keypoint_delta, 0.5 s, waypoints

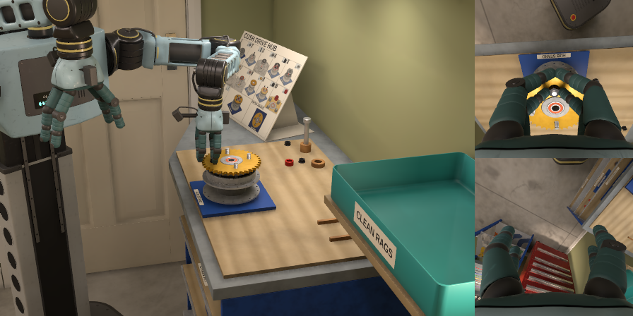R -277 413 1046, 0 100 0, 72 0 69, 112, tips 19 -66 131, 19 66 131, -19 66 131, -19 -66 131. L -76 650 1444, -7 100 -1, -17 0 98, 0, tips 18 9 129, 19 -5 128, -19 -13 131, -19 15 131. Base. Camera 785, 0 41 91, 100 0 0

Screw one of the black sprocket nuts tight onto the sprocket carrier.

R500500501500500499500499499 L503498495477500499535500481t500511502i500486503m500493500r500505500 B500500500
